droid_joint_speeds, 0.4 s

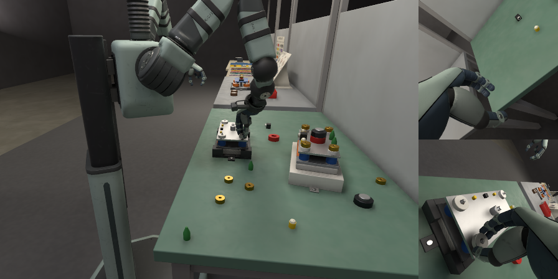R joints 143 5 -22 133 -47 -15 -93, 347 -166 935, 0 0 -100, 12 99 0, 20, tips 11 22 104, 20 55 105, 6 56 105, -8 37 46. L joints 163 16 -55 127 -43 -14 -58, 373 389 1016, 0 -1 -100, -94 34 -1, 37, tips 12 -15 105, 20 -64 105, 5 -64 105, -8 -34 55. Torso joints 723. Base. Camera -75 -910 1248, 35 86 -37, 93 -37 1

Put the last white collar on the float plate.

[-0.02, 0.01, 0.00, 0.00, 0.00, 0.01, -0.02, 0.71, -0.003, -0.023, 0.005, 0.003, 0.015, 0.005, 0.000, 0.010, 0.003, 0.000, 0.000, 0.000, 0.00, 0.00, 0.00, 0.00, 0.00, 0.00, 0.00, 0.54, 0.000, 0.000, 0.000, 0.000, 0.000, 0.000, 0.000, 0.000, 0.000, 0.000, 0.000, 0.000, 0.000, 0.000, 0.000, 0.000]
